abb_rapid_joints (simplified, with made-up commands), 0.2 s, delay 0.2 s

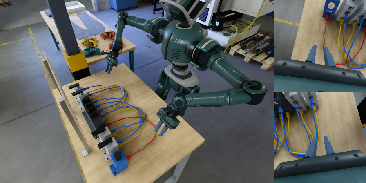R joints 107 70 -123 123 -123 56 -115, 466 -296 144, 51 2 -86, 1 -100 -1, 25. L joints 101 76 -116 119 -120 55 -127, 474 341 144, 51 0 -86, -1 -100 -1, 25. Torso joints 474. Base. Camera 796 648 870, -38 -60 -70, -83 55 -2
T_ROB_R: MoveAbsJ [107.0,69.8,-123.0,123.4,-122.8,55.7,-115.1], v10, fine, tool0;
T_ROB_R: g_MoveTo 24.5;
T_ROB_L: MoveAbsJ [101.4,75.8,-115.8,119.2,-120.3,55.3,-126.6], v10, fine, tool0;
T_ROB_L: g_MoveTo 24.5;
Set_torso [473.7];
Set_base [0.0,0.0,0.0];

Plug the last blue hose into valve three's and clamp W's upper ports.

Stop;
